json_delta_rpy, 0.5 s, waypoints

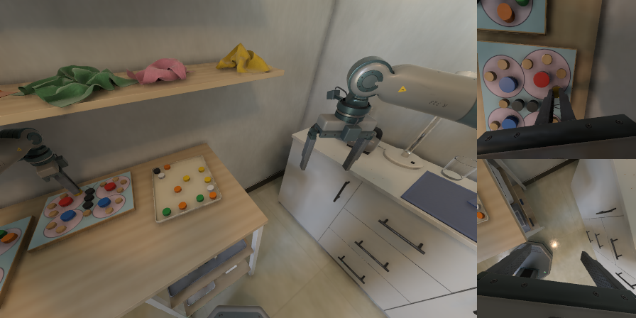R 514 -273 240, 0 0 -100, 0 -100 0, 128. L 563 708 44, 0 0 -100, 72 70 1, 14. Base. Camera 136 -1 586, 76 1 -65, 1 -100 0

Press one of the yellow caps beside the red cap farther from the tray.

{"right": {"position": {"x": 1.2, "y": 2.2, "z": 0.6}, "rotation": {"roll": -0.1, "pitch": 0.0, "yaw": 0.0}}, "left": {"position": {"x": 11.8, "y": -33.5, "z": 19.9}, "rotation": {"roll": -0.4, "pitch": 0.2, "yaw": -6.5}}, "base": {"forward": 0.0, "left": 0.2, "turn_left": -0.1}}
